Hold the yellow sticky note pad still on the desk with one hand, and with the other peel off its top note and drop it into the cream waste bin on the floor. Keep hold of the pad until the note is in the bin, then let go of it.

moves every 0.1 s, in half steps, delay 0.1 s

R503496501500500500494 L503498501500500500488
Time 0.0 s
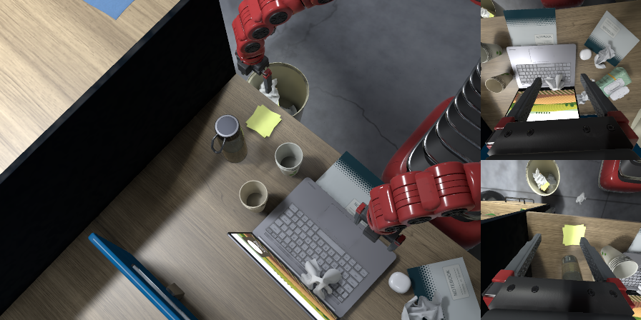C570 R476841430500600500574500433080e518748442 L544808316500600500574500433080e593735323

R504498498498498501500 L495496507499504503500
R502502495496494502487 L483492520498508505475
R501510488491486504500 L459486543496518511500
R499518480486478507494 L435480566495526516484
R499524476481472507500 L415476589495534521500
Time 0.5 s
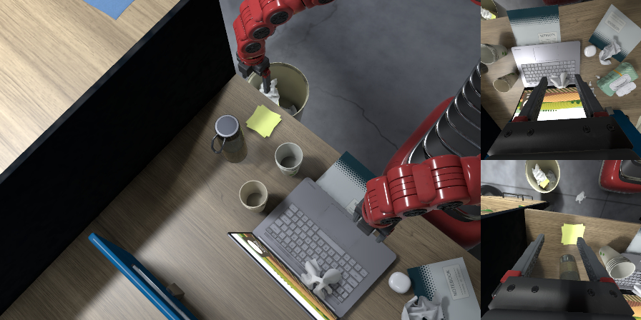C570 R476843428499600495579498438061e519750443 L537807322495600499568503427043e590734327

R499526471479468508493 L406472603494538523488e459514570
R501528470478468509500 L405470614495542525500e460518576
R501526470478468509494 L408466617493542526487
R504528467478468509500 L416464622493540526500
R503526470478466509494 L423464628492540524490
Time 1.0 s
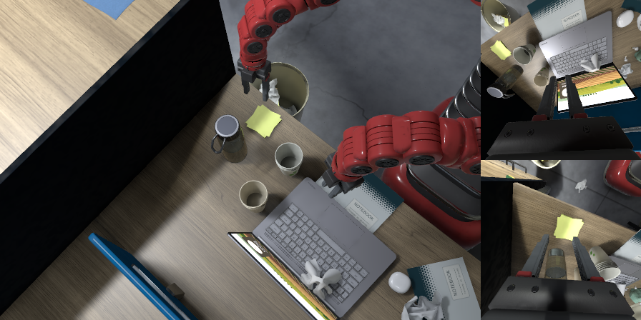C570 R475850422496598479591495460048e521760449 L516800346477597498542508409018e582735344

R502526468478466509500 L430464633494540523500
R501526470478466509493 L432460637495540525494
R503528470478468509500e498546501 L441458641495540525500e480526590
R503526470478468509497e500572496 L446458643493538526500e484524589
R505526469478468509500e499578489 L455458643493538526500e487528591
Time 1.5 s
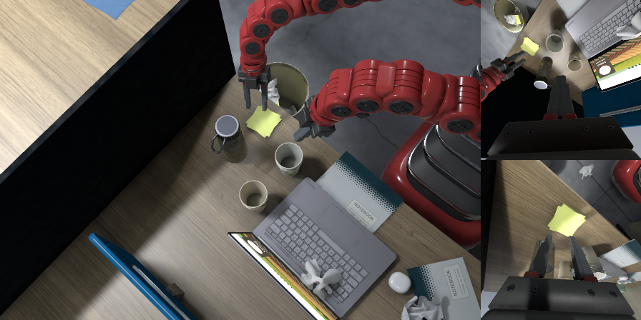C570 R475856415498592462599496485032e522772451 L500792376460592503511508401000e576735363

R506528472479468508500e502562490 L462460644493538526500e491508589
R507524479484472508500e490552489 L469458645495536525500
R503514483487480506500e491528491 L476458641494534523500e498496581
R501506488491488504500e489520492 L486464621495528521500e502502572
L492472591496522515500e500502554
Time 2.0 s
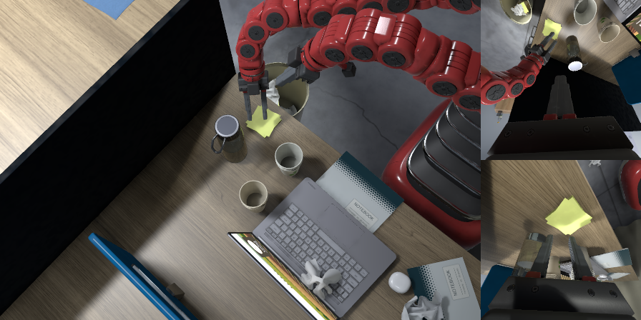C570 R475861410502587450600500505032e521783449 L492784407447584510483502401000e575735382

L495482554498514510500
R505496497
L503494505
hold
hold
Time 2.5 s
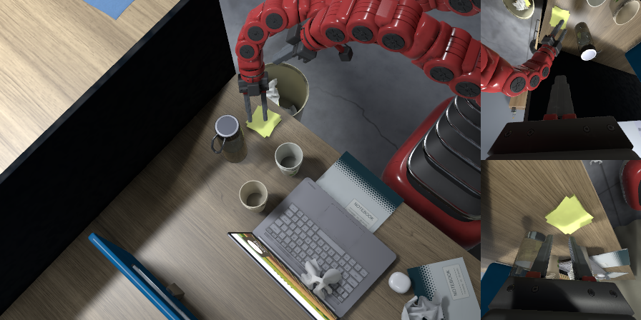C570 R475861410503586450600500505032e521784449 L491782413444582513477500403000e575735385

hold
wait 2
R507494501 L506496499
hold
R506494504 L507496501
R503494501
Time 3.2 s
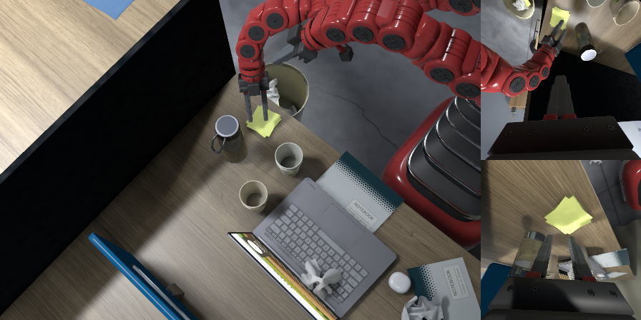C570 R476861410503586450600500505032e521785449 L492782413444582513477500403000e575736385

hold
hold
hold
hold
L503500501
R504496500 L503502501
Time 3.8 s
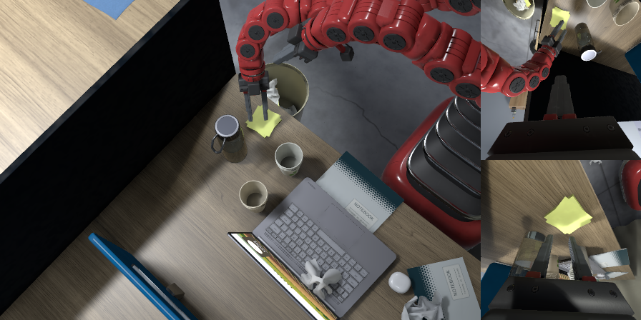C570 R476861410502586450600500505032e521785449 L492782414444582513477500403000e575736385

L504508500
Re498504501 L504512500e498514501
Re500510500 L504514498e498518501
Re500514500 L504518500e498520501
Re500516500 L503520501e498520501
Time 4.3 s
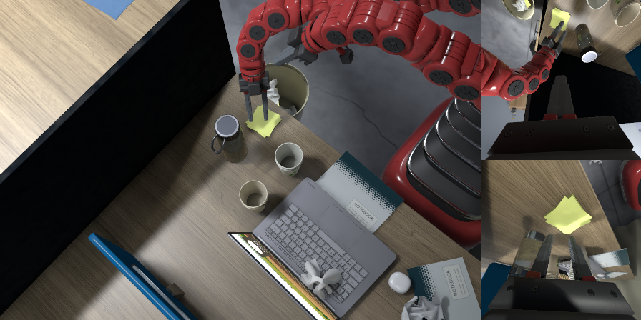C570 R476861410502586450600500505032e522786449 L492785414444582513477500403000e575739385

R505496502e501516502 L504524500e498524501
R506496499e500518500 L504526500e498528501
Re500520500 L504528500e498530501
Re500522500 L503532501e498534501
Re500524500 L503536501e498536501
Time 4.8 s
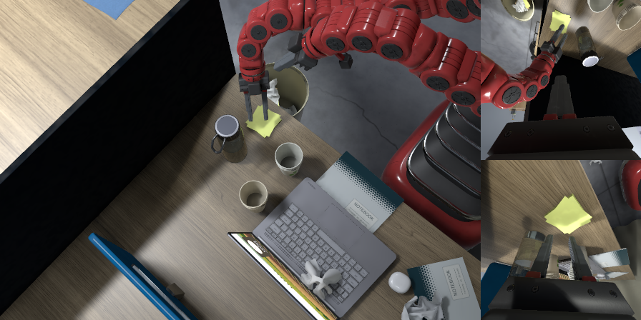C570 R476860410502587450600501505032e523791449 L492792414444582513477500403000e575746385

Re499526498 L503538501e498538501
Re497526499 L504540498e498540501
R503496501e496526500 L504544498e498544501
Re496524500 L504546498e498546501
Re496522500 L503546501e498546501
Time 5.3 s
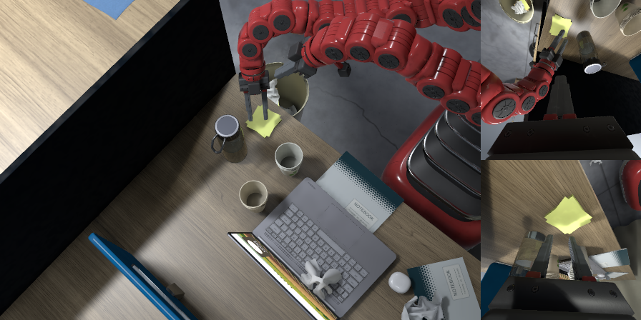C570 R476860410502587450600500505032e524798448 L492802413444582513477500403000e575755385

Re495520503 L504548500e498546501
Re493520504 L504546500e498546501
Re494520505 L504542500e498542501
Re493520504 L503544501e500546500
Re494520505 L503544501e498542501
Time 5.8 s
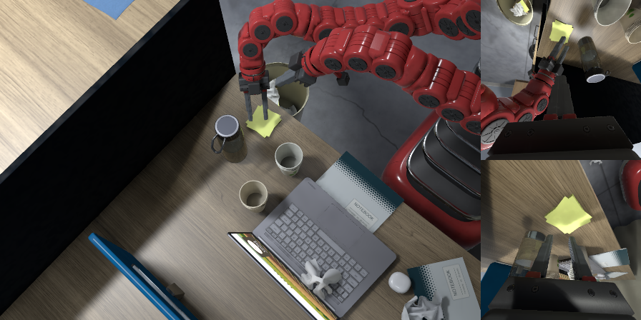C570 R476860410502587450600501505032e524803448 L492812414444582513477500403000e575766385

Re494520505 L503544501e498544501
Re492520506 L504544500e498546501
Re492518506 L504542500e498544501
Re493514508 L504540500e498542501
Re492512511 L502536499e498536501
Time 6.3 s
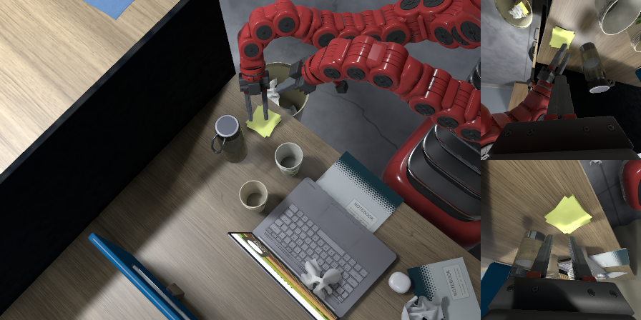C570 R476860410502586450600501505032e523808448 L492823414444582513477500403000e575776385

Re493512513 L503540501e498542501
Re492510515 L503546501e498546501
Re493508517 L504544500e498546501
Re493508517 L504542498e497544499
R503496501500500500500e493506517 L504544498e497546499
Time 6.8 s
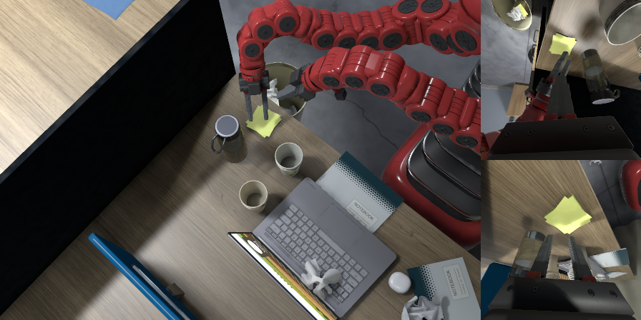C570 R476860410502586450600500505032e522810450 L492833414444582513477500403000e575786385

R503496501e494506514 L503544501e498542501
Re494506514 L503542501e498542501
Re494508514 L503542501e498542501
Re492508515 L504544498e498546501
Re494508514 L503546501e498546501
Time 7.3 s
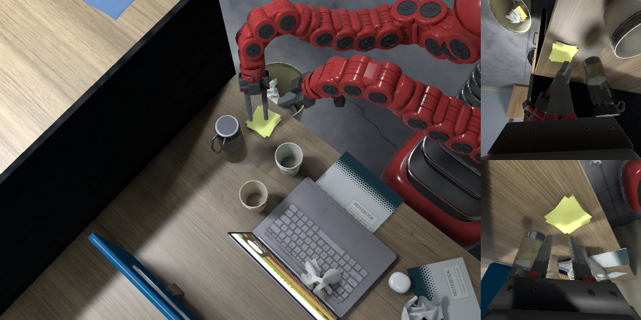C570 R476860410502587450600500505032e521812453 L492843414444582513477500403000e575796385

Re493508513 L503546501e498548501
Re493506513 L503544501e498546501
Re492508511 L504540498e498544501
R504498498e494508510 L504538498e498542501
Re495506507 L502536499e497538499
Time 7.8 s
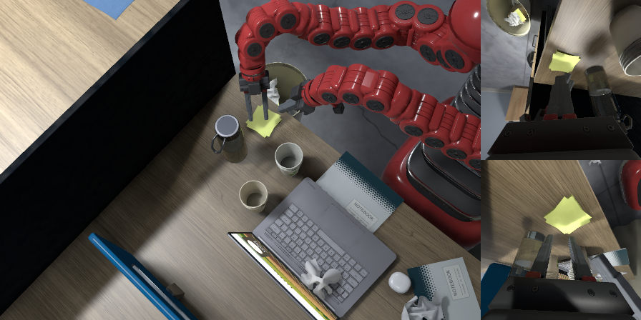C570 R476860410503587450600500505032e520814456 L492853413444582513477500403000e575807385

Re495504507 L503534501e498536501
Re496504504 L503530501e498530501
L504528500
Re495502503 L502524499e499524498
Re496502500 L502522499e498524501
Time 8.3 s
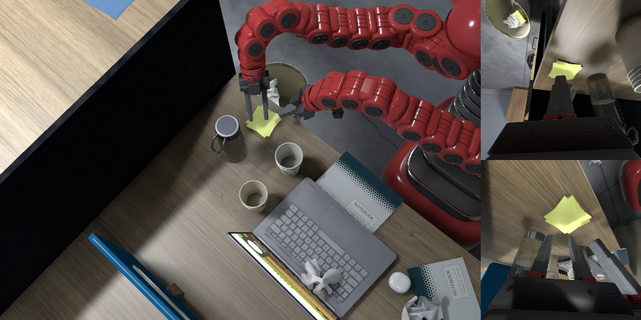C570 R476860410502587450600500505032e520814457 L492860414444582513477500403000e575813385

Re496502502 L503520501e498524501
R502500499 L503514501
L503512501
L502508499
hold
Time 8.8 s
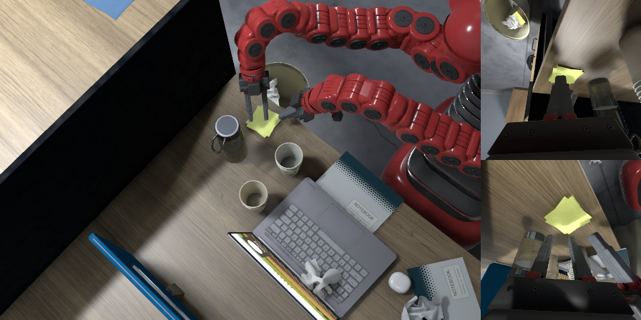C570 R476861410503587450600500505032e519815458 L492864414444582513477500403000e575817385

hold
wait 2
R503500501 L500502500
R502504499e501492502 L496506502e496498502
R502512499e504488503 L492514502e492500506
R500520500 L489518501
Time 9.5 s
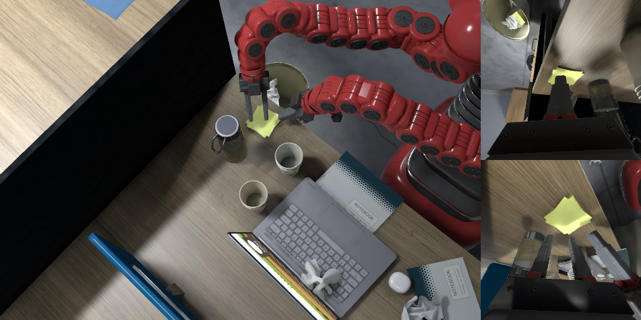C570 R476861410503587450600500505032e520814458 L491865414444582513477500403000e575818385

R501524502e503502501 L490518503e492500506
R499528503 L493520504
R501526502 L496518502
R502524499 L503518501
R502522499 L504512498
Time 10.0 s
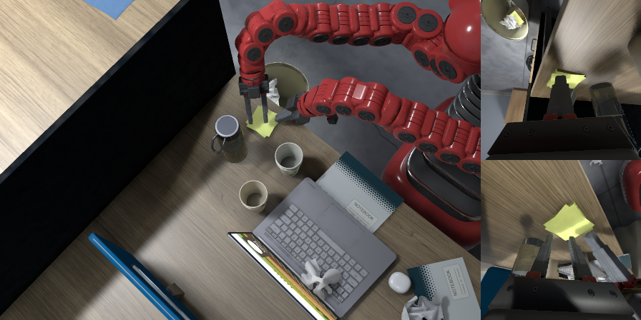C570 R475867410503586450600500505032e520816458 L489870414444582513477500403000e574818386

R502518499 L504508498
R503514501
R502508499
R500504500
hold
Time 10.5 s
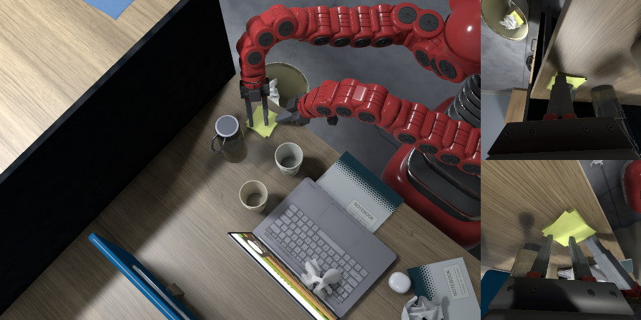C570 R475871410503586450600500505032e521818458 L489871414444582513477500403000e574819386

R500502500500500500490
R500502500500500500490
R502502499501500502490
R502502499503500501490
R503502501502500499490
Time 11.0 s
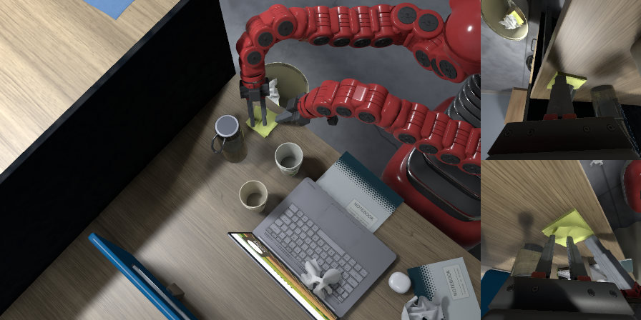C570 R475871410502586450600500505016e521818458 L489871414444582513477500403000e574819386

R501502502500500500493
R500502500500500500493
hold
hold
hold
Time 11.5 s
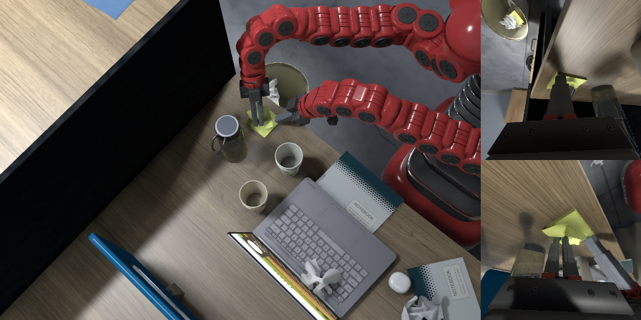C570 R475871410502586450600500505005e520818458 L489871414444582513477500403000e574819386

hold
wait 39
R503500501
R504494503
R505484506500500500495
R505470511
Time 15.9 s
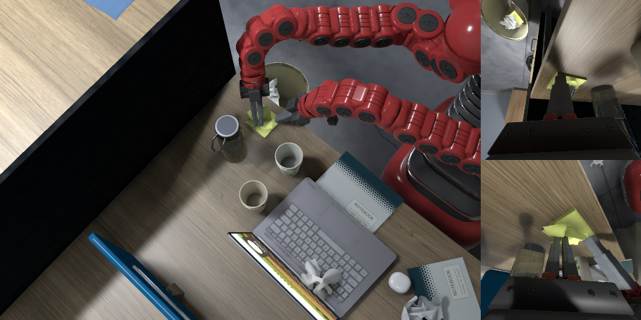C570 R475871410503587450600500506003e521818458 L489871414444582513477500403000e574819386

R508456521
R512450530
R516454532e513446527 Le496500500
R513464527
R510476520
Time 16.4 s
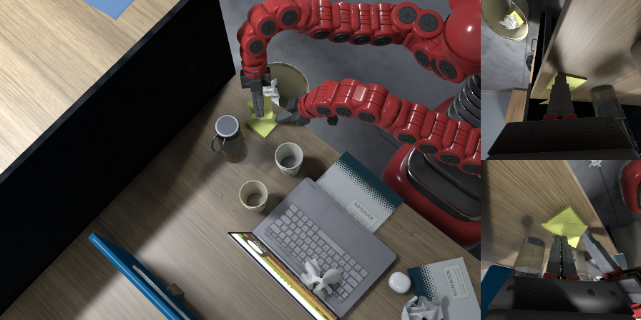C570 R477862416503587450600500506001e523810463 L489871414444582513477500403000e574819386

R506486508
hold
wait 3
R500498500
R499500498
hold
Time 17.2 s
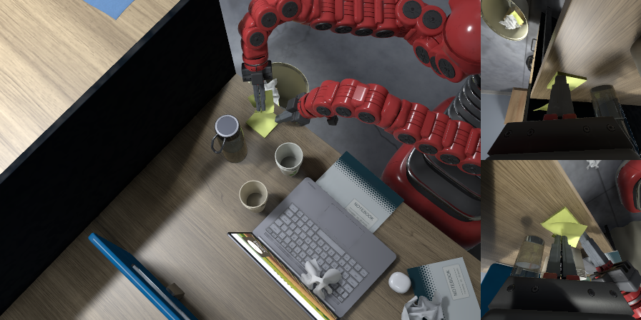C570 R478860417503587450600500506001e523809464 L489871414444582513477500403000e574819386

hold
hold
R511500517
R520504539
R535512574e536514554
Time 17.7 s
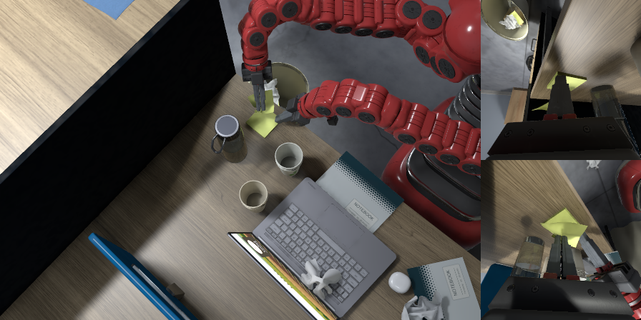C570 R479860420503587450600500506001e524811466 L489871414444582513477500403000e574819386

R545518605
R555522629
R554524632499502503500e562518585 Le496500504
R537530620499506507500e561518573 Le497492504
R509536603498512514500e552528559 Le498490501
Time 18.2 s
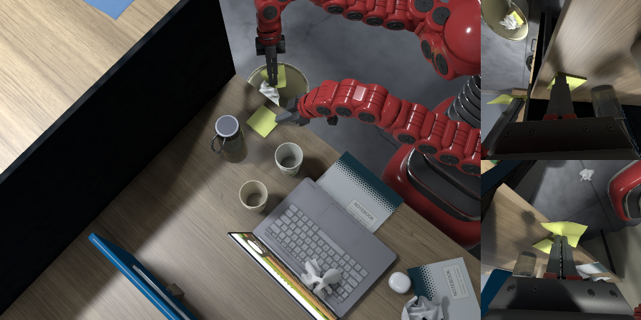C570 R488866445500586450600502504001e536815483 L489871414444582513477500403000e574820386

R474546578497518521500
R448552562495526527500
R436558556495532531500e534572514
R437564558497534530500e531590500
R444568559498536528500e529604486
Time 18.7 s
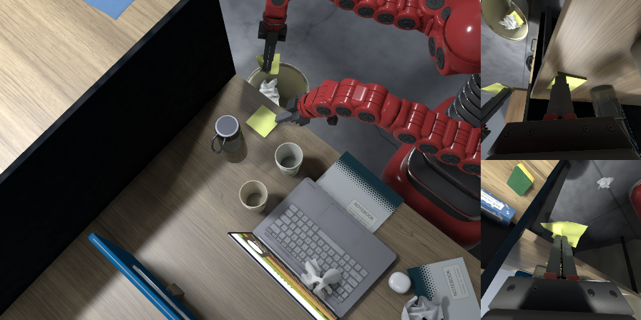C570 R478878461475582449597520485001e544828489 L489871414444582513477500403000e574819386

R452572555498534523500e517614471
R457576553499536521500e509614455
R456588551502538517500e495616436
R456606546502542513500e481624418
R461628539506544508500e474628403
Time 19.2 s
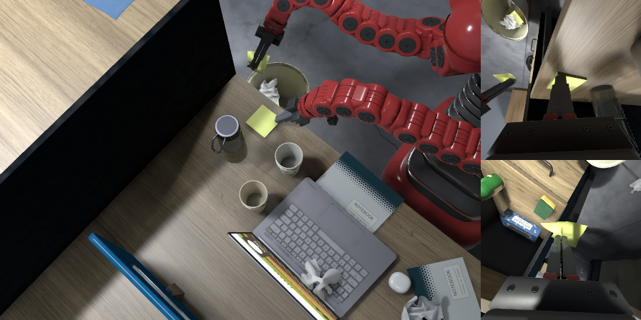C570 R467896472450576458585534460001e545853480 L489871414444582513477500403000e574819386

R470644533509544504500e484624405
R480654523513542500500
R490656521516540496500
R510654520520538495500
R531652522522534491500 L503504501
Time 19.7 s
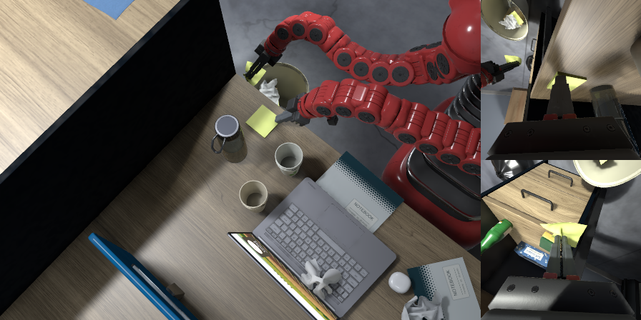C570 R463929478441579481570538440001e544877463 L489871414444582513477500403000e574819386

R553646525526530489500
R568644529529526486500
R580638527530522485500e540574433
R588632525532520484500e543568438 L504504498
R590624524532516484500
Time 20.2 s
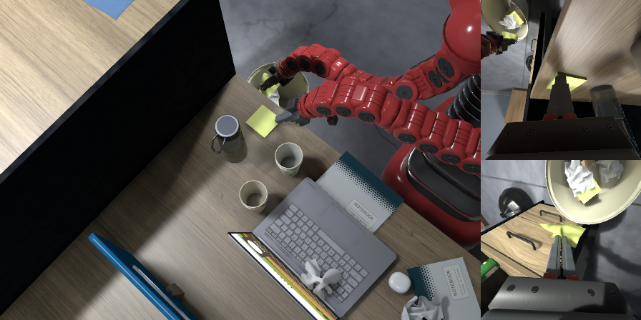C570 R477961484448585508563544436001e552894449 L489871414444582513477500403000e574819386

R584618525529512486500
R563612529521508489500
R539610530514504493500
R520602532
R512590532
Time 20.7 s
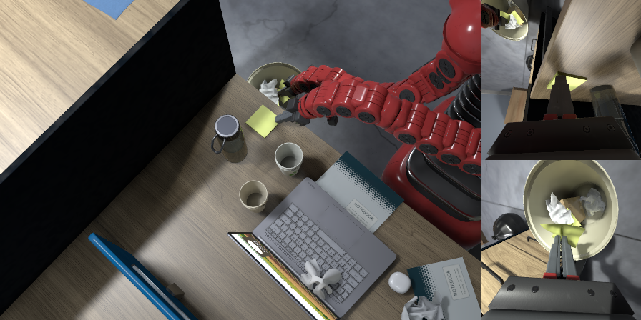C570 R489986490456587524563549440001e558905451 L489871414444582513477500403000e574819386

R507568528 L502504499
R504544521
R501522511498502501500
hold
hold
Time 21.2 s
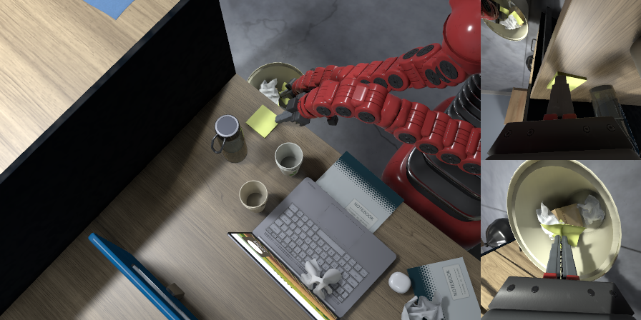C570 R490997495456586524562549439001e554904463 L489871414444582513477500403000e574819386

R502498499
hold
R502498499500500500540
R502496499500500500540
R502496499500500500540
R503496501500500500540
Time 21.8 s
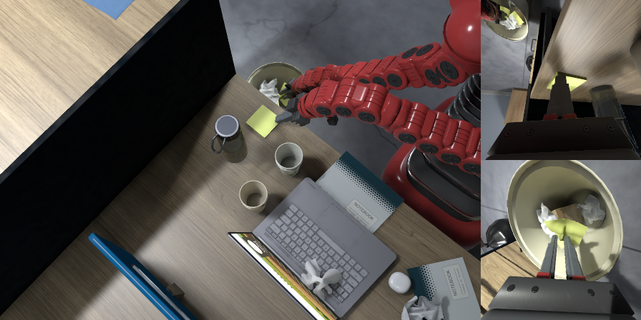C570 R490997494456587524562549439027e554904463 L489871414444582513477500403000e574819386

R503498501500500500540
R503498501500500500538
hold
hold
hold
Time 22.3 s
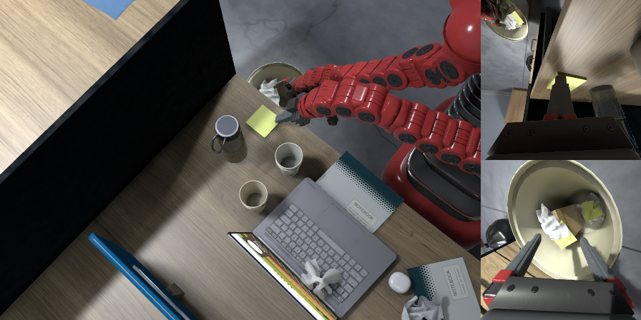C570 R490997494456587524563549439080e554904463 L489871414444582513477500403000e574819386

hold
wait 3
R498486501 L502498499
R496470500 L503490501500500500510
R493444504 L506474499500500500506
R489420505 L511454499500500500540
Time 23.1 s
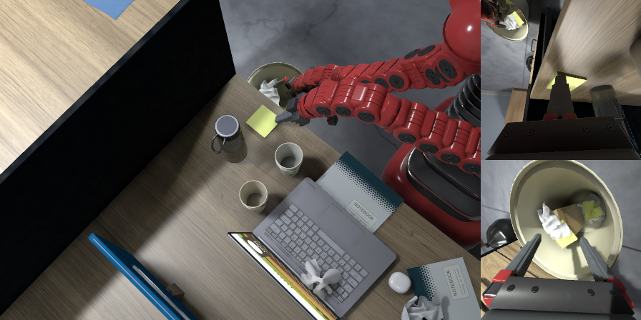C570 R489993495456587524563548439080e556904460 L489870414444582513477500403002e574818386

R490406507 L521436496498500501540e505494502
R487400509 L529430495498500501540
R487402509 L535426494500500500540
R487404509 L536428491500500500540
R490424507 L532442493500500500540
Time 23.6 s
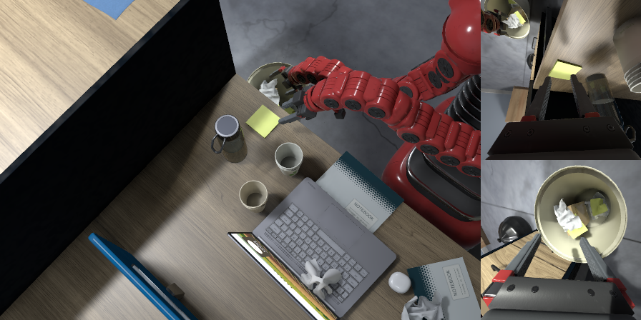C570 R487972496456587524562549439080e555900451 L495856413444582513477500403054e576816385

R493444504 L524460495500500500526
R496470500 L513478496
hold
L504494500
hold
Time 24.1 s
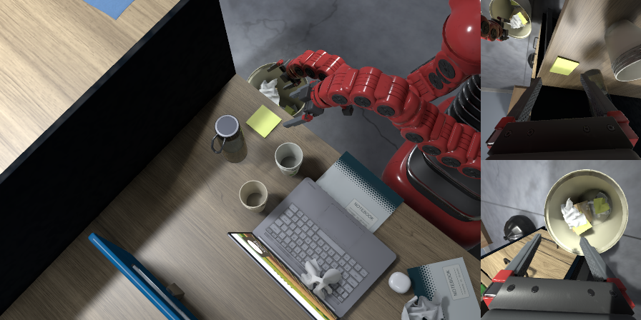C570 R486966497456587524563548439080e554898449 L498851412444582513477500403080e578814385

hold
hold
hold
hold
L502496499
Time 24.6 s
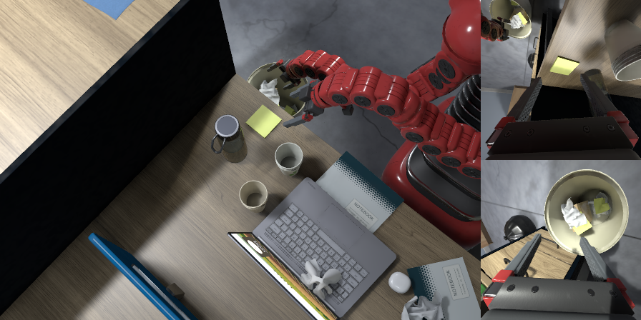C570 R486966497456587524563548439080e554898449 L498850412444582513477500403080e578814385

hold
hold
